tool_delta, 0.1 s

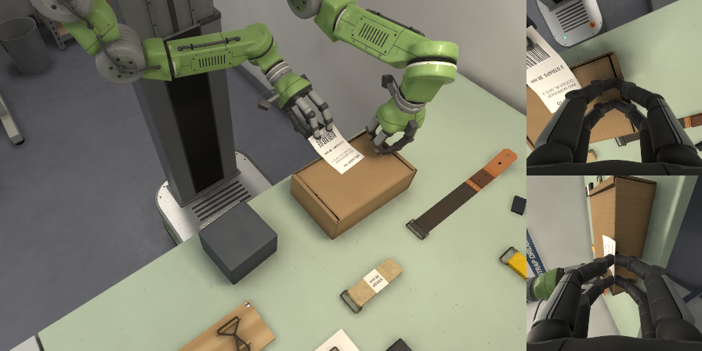R 124 686 615, 58 44 -69, -29 90 34, 0, tips 18 -5 146, 18 7 145, -18 5 146, -18 -6 146. L 263 692 581, -7 99 13, 97 4 25, 0, tips 18 6 147, 18 -6 147, -18 -5 147, -18 8 146. Base. Camera 785, -1 81 58, 100 1 0

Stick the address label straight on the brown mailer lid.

R500487500497500500500t500510495i500487493m500484492r500515493 L500499503500501500500t500496498i500506497m500505498r500494498 B500500500
